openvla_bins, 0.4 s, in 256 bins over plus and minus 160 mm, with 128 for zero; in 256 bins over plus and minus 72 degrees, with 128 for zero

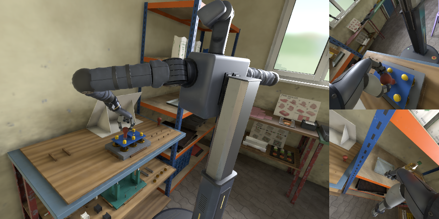R 334 -173 1365, -12 93 33, -64 -33 69, 96, tips 15 -12 123, 21 106 124, 4 106 125, -13 107 122, -28 104 102. L -237 118 1024, -13 94 33, -94 -1 -33, 28, tips 16 -26 124, 24 -69 125, 6 -68 125, -10 -42 56, -21 -41 51. Base. Camera 632, 12 -94 -33

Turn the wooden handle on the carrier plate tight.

128 128 128 128 128 128 255 128 128 128 128 128 128 128 128 128 128 128 128 128 128 128 128 127 127 122 176 145 34 128 126 128 128 128 128 128 129 128 128 128 128 128 127 128 128 128 128
